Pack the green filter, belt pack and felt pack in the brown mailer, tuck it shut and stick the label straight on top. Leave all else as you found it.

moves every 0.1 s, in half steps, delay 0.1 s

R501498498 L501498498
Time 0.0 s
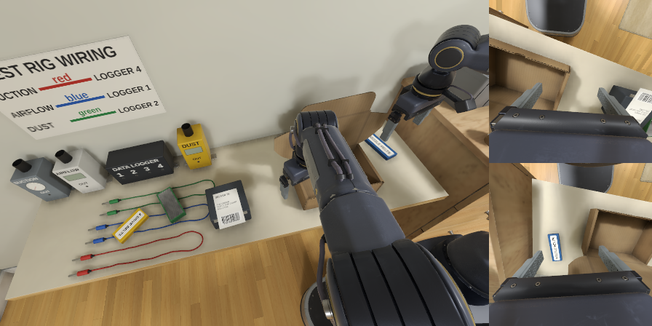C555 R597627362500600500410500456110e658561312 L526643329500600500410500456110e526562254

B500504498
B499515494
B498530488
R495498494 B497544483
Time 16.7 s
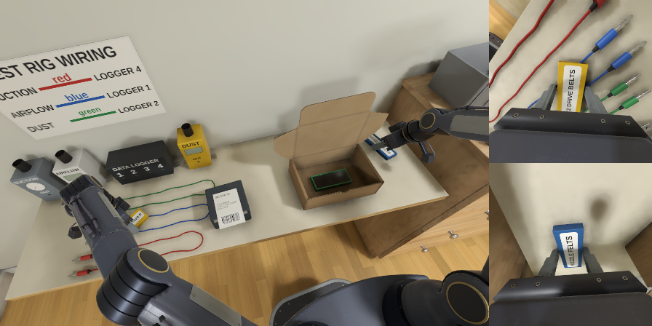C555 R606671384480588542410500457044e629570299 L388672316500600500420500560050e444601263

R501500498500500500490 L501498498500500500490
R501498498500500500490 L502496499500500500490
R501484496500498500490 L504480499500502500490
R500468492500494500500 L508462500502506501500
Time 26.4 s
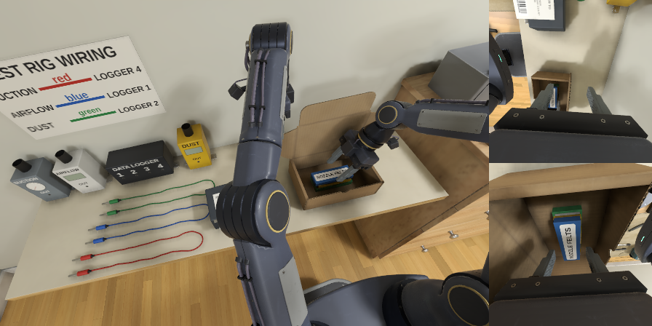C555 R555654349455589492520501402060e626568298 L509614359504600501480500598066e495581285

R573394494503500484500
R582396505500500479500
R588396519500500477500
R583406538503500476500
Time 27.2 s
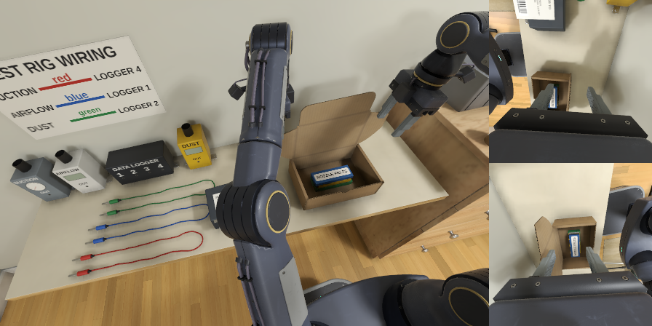C555 R585616360480598498520502402060e627565289 L509614359504600501480500598066e495581285

R531494572501500482500
R518500545503500488500
hold
R501500502
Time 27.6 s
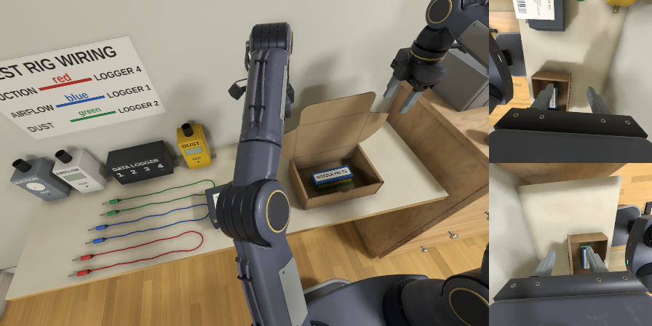C555 R592614375494600499520500402060e621570303 L509614359504600501480500598066e495581285

R501498498501500498500
hold
hold
R490506497500500500466 L507512498501500498460
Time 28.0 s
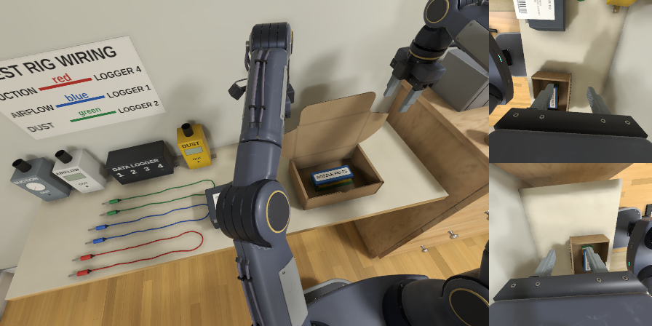C555 R593614376495600499520500402060e621570303 L509614359504600501480500598066e495581285

R485518496 L515528498
R483546495 L513550498
R489570495 L509562498
R493568496 L503558497
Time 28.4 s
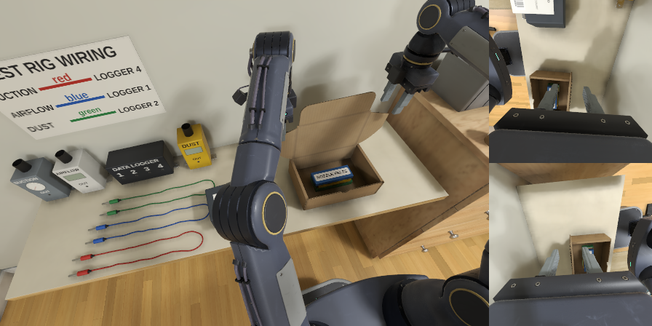C555 R590619376495600499520500402039e621570303 L511620359505600501480500598042e493581284

R497548497 L503542497
R497522497 L501522496
hold
hold
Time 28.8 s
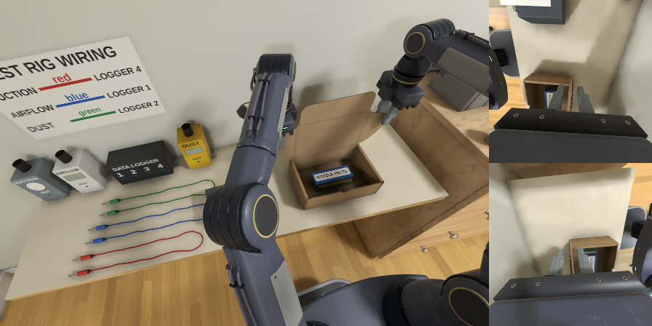C555 R590629375495600499520500402026e622571303 L512629359505600501480500598026e490580283

hold
hold
R501498498500500500474 L501498498500500500474
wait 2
L499500498
hold
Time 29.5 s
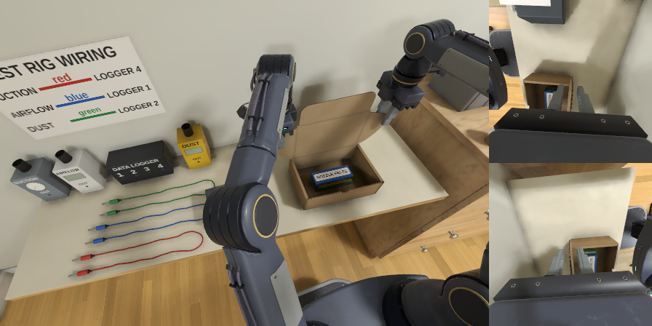C555 R590629375495600499520500402026e622571303 L512629359505600501480500598026e490580283

hold
hold
hold
R499498496500502500500
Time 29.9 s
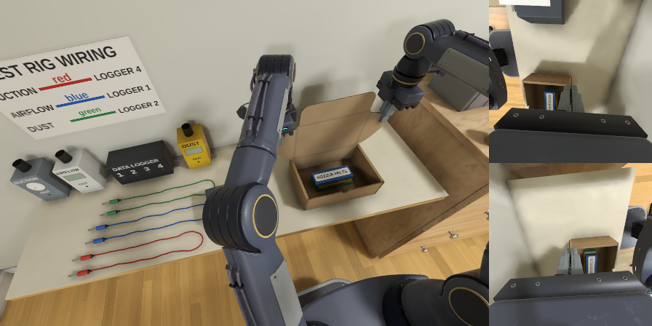C555 R590629375495600499520500402002e622571303 L512629359505600501480500598002e490580283

R498498491500512500500 L500498494500490500500e494502500
R498498487500524500500 L499498487500476500500
R497498480500536500500 L503498482500462500500
R498498477500546500500 L506498479500454500500
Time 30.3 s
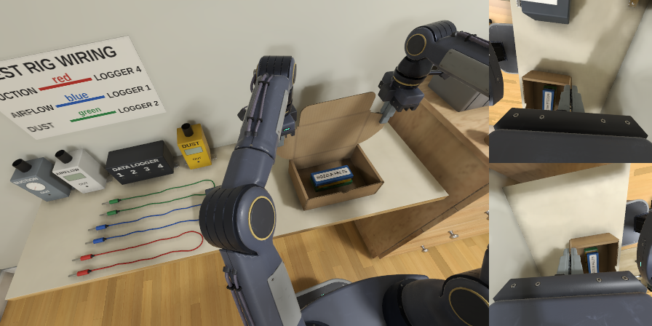C555 R590629374495600499509500400002e622570302 L512629358505600502469500595002e489580282

R496498476500550500500 L510498478500452500500
R495498476500550500500 L510498478500450500500
R493498475500550500500 L514500479498450499500
R493498475500550500500 L516498482498450499500
